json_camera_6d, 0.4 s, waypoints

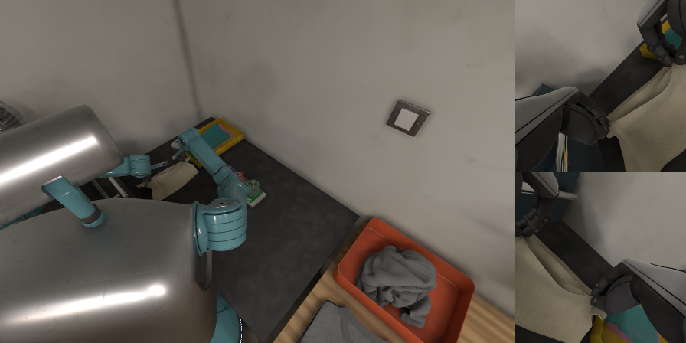R -352 -59 1121, -3 64 77, -70 -57 44, 0, tips 15 41 123, 21 54 125, 4 54 124. L -475 34 1039, -3 63 77, 68 58 -45, 0, tips 16 -42 122, 21 -54 124, 4 -57 124. Base. Camera 903, 1 -65 -76
{"right": {"position": [-0.352, -0.059, 1.121], "rotation": [-0.717, 0.526, -0.458, -0.697, -0.565, 0.441], "gripper": 0.000, "thumb": [0.015, 0.041, 0.123], "index": [0.021, 0.054, 0.125], "middle": [0.004, 0.054, 0.124]}, "left": {"position": [-0.475, 0.034, 1.039], "rotation": [0.734, -0.513, 0.446, 0.679, 0.581, -0.448], "gripper": 0.000, "thumb": [0.016, -0.042, 0.122], "index": [0.021, -0.054, 0.124], "middle": [0.004, -0.057, 0.124]}, "base": [0.000, 0.000, 0.000]}

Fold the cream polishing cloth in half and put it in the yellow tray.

{"right": {"position": [-0.340, -0.076, 1.103], "rotation": [-0.709, 0.530, -0.466, -0.705, -0.540, 0.459], "gripper": 0.000, "thumb": [0.016, 0.049, 0.121], "index": [0.021, 0.048, 0.123], "middle": [0.004, 0.052, 0.123]}, "left": {"position": [-0.463, 0.016, 1.022], "rotation": [0.721, -0.524, 0.453, 0.692, 0.566, -0.447], "gripper": 0.000, "thumb": [0.016, -0.045, 0.121], "index": [0.021, -0.052, 0.123], "middle": [0.004, -0.057, 0.124]}, "base": [0.000, 0.000, 0.000]}
